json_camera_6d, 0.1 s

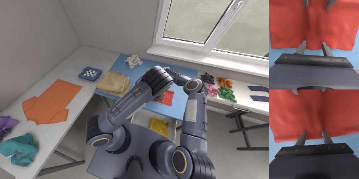R 239 -13 913, -3 62 78, -93 -30 20, 56. L 193 83 846, 10 32 94, 93 30 -20, 56. Base. Camera 1556, 0 -56 -83
{"right": {"position": [0.239, -0.013, 0.913], "rotation": [-0.361, 0.721, -0.592, -0.932, -0.301, 0.202], "gripper": 0.056}, "left": {"position": [0.193, 0.083, 0.846], "rotation": [0.349, -0.898, 0.270, 0.932, 0.302, -0.201], "gripper": 0.056}, "base": [0.000, 0.000, 0.000]}

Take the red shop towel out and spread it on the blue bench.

{"right": {"position": [0.238, -0.010, 0.918], "rotation": [-0.362, 0.721, -0.591, -0.932, -0.302, 0.202], "gripper": 0.056}, "left": {"position": [0.193, 0.087, 0.852], "rotation": [0.348, -0.898, 0.270, 0.932, 0.301, -0.201], "gripper": 0.056}, "base": [0.000, 0.000, 0.000]}
